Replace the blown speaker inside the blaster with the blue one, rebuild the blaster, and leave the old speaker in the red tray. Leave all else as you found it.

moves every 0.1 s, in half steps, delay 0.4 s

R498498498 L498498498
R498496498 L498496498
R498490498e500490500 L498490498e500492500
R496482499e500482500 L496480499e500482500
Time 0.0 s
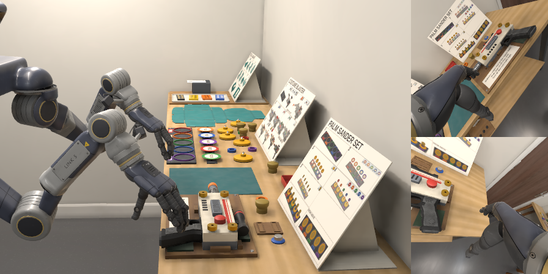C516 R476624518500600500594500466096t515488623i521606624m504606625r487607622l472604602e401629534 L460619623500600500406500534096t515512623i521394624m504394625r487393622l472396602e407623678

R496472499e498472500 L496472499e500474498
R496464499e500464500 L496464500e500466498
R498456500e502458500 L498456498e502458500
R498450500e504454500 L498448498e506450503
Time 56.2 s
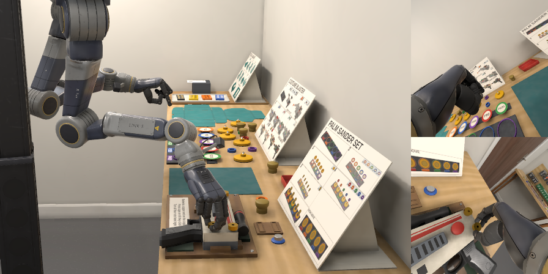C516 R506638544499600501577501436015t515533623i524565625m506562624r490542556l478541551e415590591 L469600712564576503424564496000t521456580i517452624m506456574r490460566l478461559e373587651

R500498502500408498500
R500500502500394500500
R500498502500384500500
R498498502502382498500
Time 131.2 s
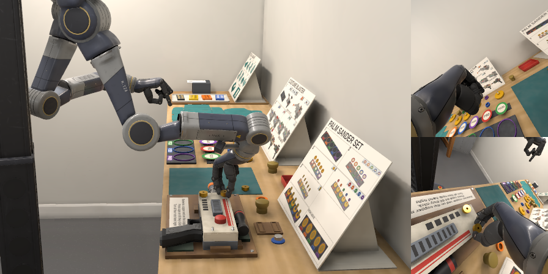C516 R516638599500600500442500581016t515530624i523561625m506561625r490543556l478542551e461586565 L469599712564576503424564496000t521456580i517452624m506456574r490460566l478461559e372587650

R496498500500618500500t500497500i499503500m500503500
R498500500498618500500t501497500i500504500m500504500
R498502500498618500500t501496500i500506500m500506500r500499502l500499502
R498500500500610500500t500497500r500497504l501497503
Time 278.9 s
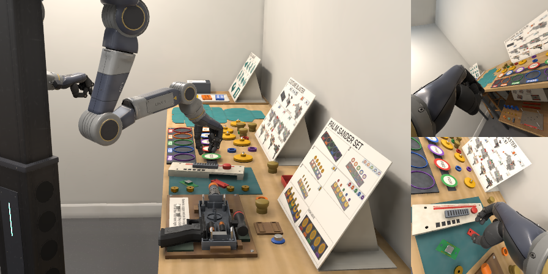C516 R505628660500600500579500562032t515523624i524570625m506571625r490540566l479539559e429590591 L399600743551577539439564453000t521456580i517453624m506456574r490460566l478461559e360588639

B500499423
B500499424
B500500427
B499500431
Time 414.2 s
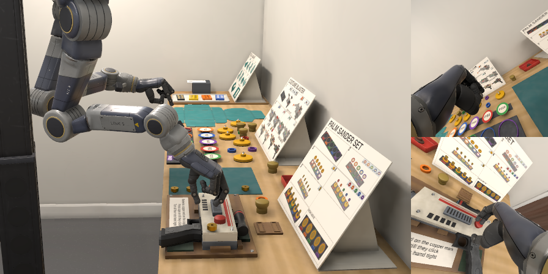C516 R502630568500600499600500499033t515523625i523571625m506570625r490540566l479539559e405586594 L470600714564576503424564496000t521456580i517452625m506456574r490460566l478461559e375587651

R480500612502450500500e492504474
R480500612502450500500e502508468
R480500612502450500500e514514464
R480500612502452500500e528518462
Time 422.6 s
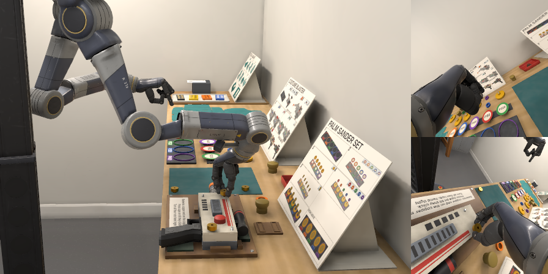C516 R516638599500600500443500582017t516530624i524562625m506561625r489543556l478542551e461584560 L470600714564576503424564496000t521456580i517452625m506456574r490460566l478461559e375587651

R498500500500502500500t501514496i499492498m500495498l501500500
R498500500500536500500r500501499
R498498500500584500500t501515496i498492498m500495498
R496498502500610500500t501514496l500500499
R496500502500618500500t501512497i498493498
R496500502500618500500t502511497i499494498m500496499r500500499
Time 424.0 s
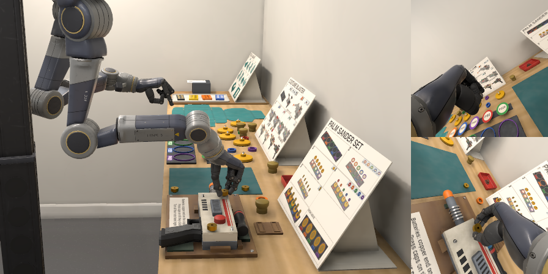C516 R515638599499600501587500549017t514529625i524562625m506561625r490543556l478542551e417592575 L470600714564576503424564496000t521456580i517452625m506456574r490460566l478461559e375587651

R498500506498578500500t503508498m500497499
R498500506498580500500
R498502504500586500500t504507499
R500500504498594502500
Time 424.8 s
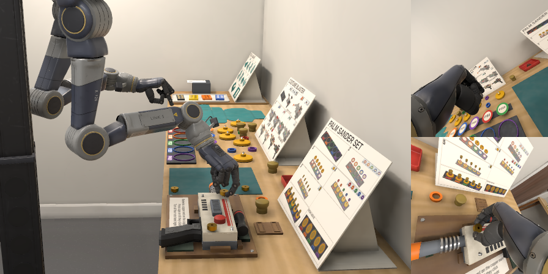C516 R515638599501600502574501433018t514530625i524562625m506562625r490542558l479541553e437592567 L470599714564576503424565497000t521456580i517452625m506456574r490460566l478461559e375587651

R496500498500404502500t501496500i500504500m500503500
R492498500500394502500t501495500i500506500m500505500r500500502l500500502
R494498500500398500500t501497500r500500503l500500503
R498500502498406498500m500502500r500500504l500499503
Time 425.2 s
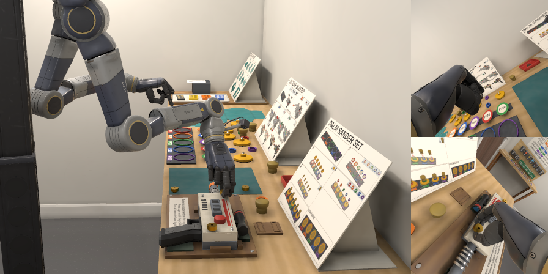C516 R516638599501600500533500406021t513528625i523563625m506565625r490542558l479541553e448590569 L471600714564577503424564496000t521456580i517452625m506456574r490460566l478461559e375587651

R502500502498412498500l500500503
R500500500498414498500r500500502e448494522
R500500496500418498500r500500502l500500502
R498500496500422498500
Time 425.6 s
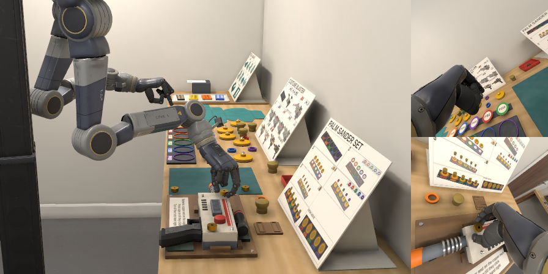C516 R515638599499600501592501461031t514524625i523569625m506570625r490542561l478540555e422593572 L470599714564576503424565496000t521456580i517452625m506456574r490460566l478461559e375587651

R500498496500422498500r500500502
R500500500500416498500r500499501l501500501
R498500500500412500500r500499501
R498500500500404500500r500499501
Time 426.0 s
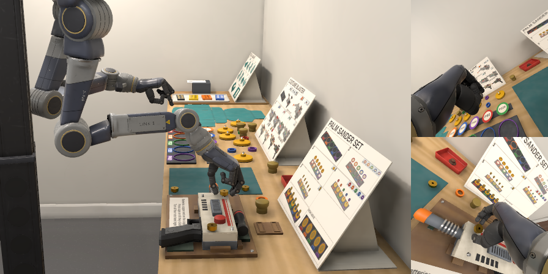C516 R516638599499600500598501521031t514523625i523570625m506570625r490542564l478540558e415592575 L470600714564576503424564496000t521456580i517452625m506456574r490460566l478461559e375587652

R498500500500390500500t501502500i500499500m500499500r500499501l500499501
R498498498502382500500t501506500i500495500m500495500r500499501
R498498498502380502500
R498500500500380502500t500506500i500495500m500495500
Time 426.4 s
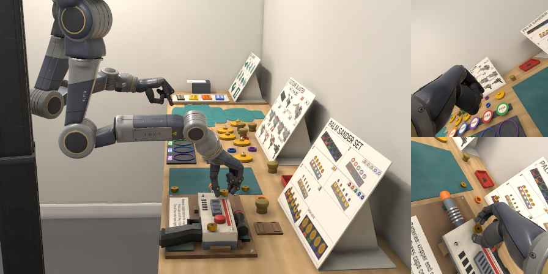C516 R516638599500600499564500577031t514523625i523570625m506570625r490541565l479540559e425593572 L470600714564576503424564496000t521456580i517452625m506456574r490460566l478461559e375587652

R498498500498380500500t500503499i500499500m500499500
R496498500498442502500t500508498i500498499m500498499r500500499l501500499
R496498500500540502500t501513496i499496499m500496498r500500497l501500497
R494500498500600500500t501516495i499494498m500494497
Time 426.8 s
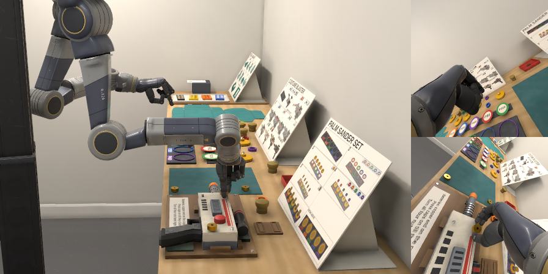C516 R516638599501600500491500600024t516526625i523565625m506565625r490540566l478539560e450590564 L470600714564576503424564496000t521456580i517452625m506456574r490460566l478461559e375587651

R492498498500618500500t502518494i499494498m500494497r500500497
R492498502500620502500t505517494i499493497r500500497l501500497
R494500504500620502500t506518495i499491498m499495499
R496500504500610500500t507517495r500500497
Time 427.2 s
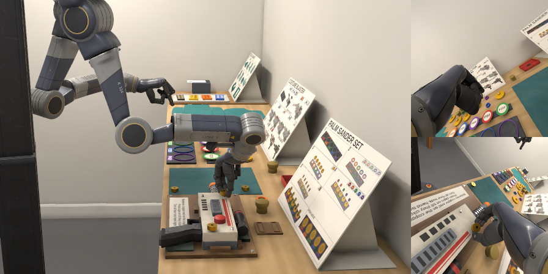C516 R516638599500600500479500598017t514530624i523563625m506562624r490540564l479539558e447590565 L471600714564577503424564497000t521456580i517452625m506456574r490460566l478461559e375587651

R494498506500596500500r500500497l500500498
R494498506500588500500t508518494i499492497l500500498
R496498508500584498500t508517495r500501497l500501498
R496498508500580498500t509516495m501498498
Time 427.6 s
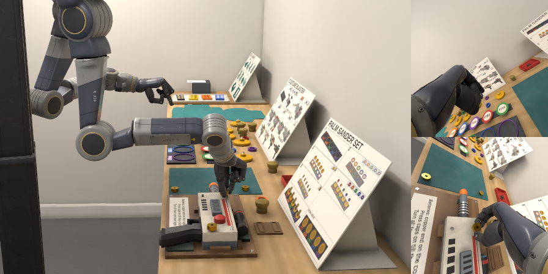C516 R516638598499600500569500572014t511532623i523563625m506559623r490540561l479539555e424593573 L470600714564576503424564497000t521456580i517452625m506456574r490460566l478461559e375587651

R498498510500578500500
R498498510500578500500t509517494m500497498r499501499l500501499
R500498510500580500500
R500498510500582498500
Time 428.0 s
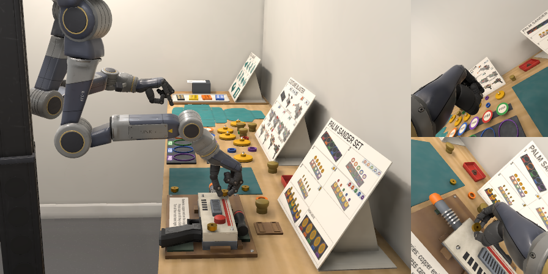C516 R516638598499600500599501517014t512532623i524563625m505559623r490541557l479540552e415592574 L470600714564576503424564497000t521456580i517452625m506456574r490460566l478461559e375587651

R502498510498590498500t510517495i498490497m500496499r500502499l500501499
R504498508498598498500e624496484
R506498508500606498500t505508498i499495499m500498499r500501500
R508498506500614500500t499500500i500499500m500500499r500499501l500499501
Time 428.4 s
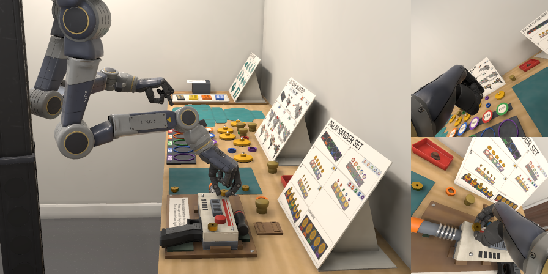C516 R515638598499600501591501458014t512533623i524563625m505559623r490541557l478541551e422593571 L470599714564576503424565497000t521456580i517452625m506456574r490460566l478461559e375587651

R506496506498564500500t499498500i500501500m500502500
R504498504498470500500t500497500i500502500m500503500r500499500
R502498500500408500500t501496500i500503500m500502500
R498496500502392498500t501497500i500504500m500502500
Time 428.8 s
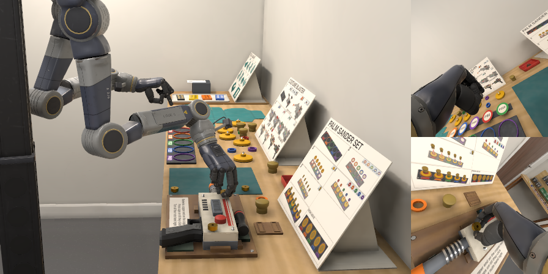C516 R515639599500600501534501406015t512532623i524564625m505560623r490542556l478542551e448591571 L470599714564576503424565496000t521456580i517452625m506456574r490460566l478461559e375587651

R496496500500396498500t501497500i500501500
R498496502500406496500
R502498502500414496500t500499500m500500499
R502498502500418498500
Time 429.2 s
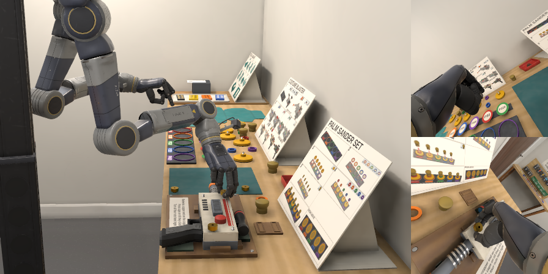C516 R516639599498600501573502431023t512528624i524568625m505565624r490541557l478541552e434593569 L470600714564576503424564496000t521456580i517452625m506456574r490460566l478461559e375587651

R500498498500420498500m501499499
R498498496500422496500
R498498496500422496500
R498498498500418498500
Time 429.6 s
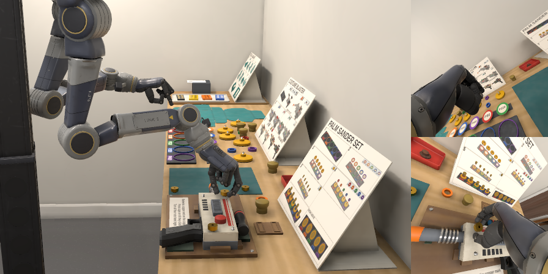C516 R515639600498600500599502484025t512527624i524567625m505566623r490541557l478541552e417592574 L470600714564576503424564496000t521456580i517452625m506456574r490460566l478461559e375587651

R500498500500414500500t501499500i500501500m500501501r500499502l501500502
R500498500500404500500t502498501i500502500m500503502
R498500500500392500500m500503502r500499506l501499505
R498500500502384500500t502504500i500496500m500498501r500500508l501498507
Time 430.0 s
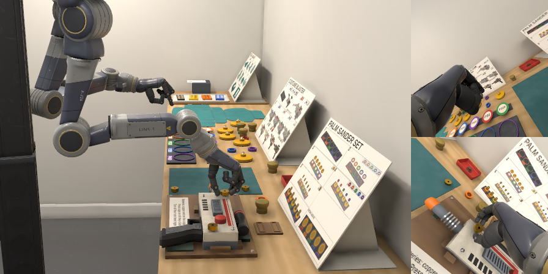C516 R516638599500600500587500549025t512527624i524567625m506565623r490541557l478541552e418593575 L470600714564576503424564496000t521456580i517452625m506456574r490460566l478461559e375587652

R498498500502380502500t501505500i500496500r500500507
R498498500500380502500t501503500i500496500m500496500
R496498500498380500500t500501500i500501500m500501500
R496498500500406500500t500506499i500499500m500499500r500500499l500501499
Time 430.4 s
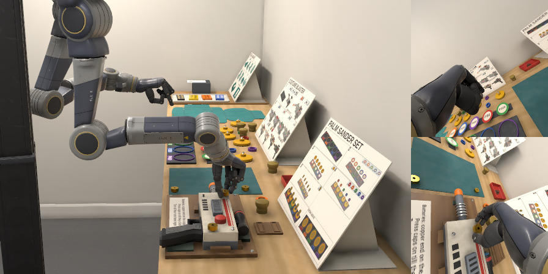C516 R516638599501600500527500596028t514525624i524568625m506568625r490540562l479539557e436593569 L470600714564576503424564496000t521456580i517452625m506456574r490460566l478461559e375587651

R496498500500454502500t501513497i499495499m500496499r500500497l500500498
Rt502520494i499491498m500492497l501500497
Rr500500497l501500497
Rt501519494i499491497m500494498r500500497
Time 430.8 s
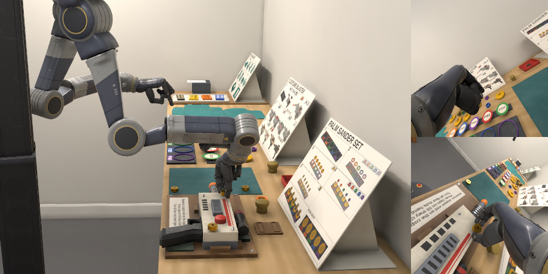C516 R516638599501600501448500585024t515527625i524566625m506565625r490540566l479539560e459586563 L470600714564577503424564496000t521456580i517452625m506456574r490460566l478461559e375587651

R496498502498512500500i498490497r500500497l500500497
R496498502498554500500t502518494r500500497
R496498502498598500500r500500497l500500498
R496498502500618500500r500501497l500501498
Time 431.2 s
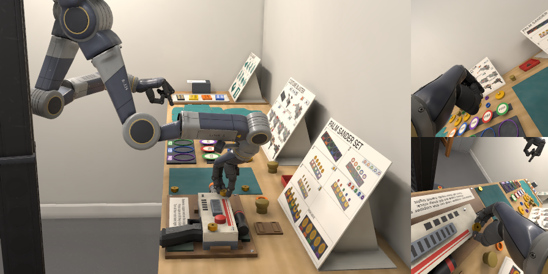C516 R516638599500600501443499582016t515531624i524563625m506561624r490540563l479539557e461585563 L470600714564576503424564497000t521456580i517452625m506456574r490460566l478461559e375587651

R496498502500620500500
R496498502500620500500
R496498502500618500500t504519494i499492498r499501498l500501499
R498498504500606500500
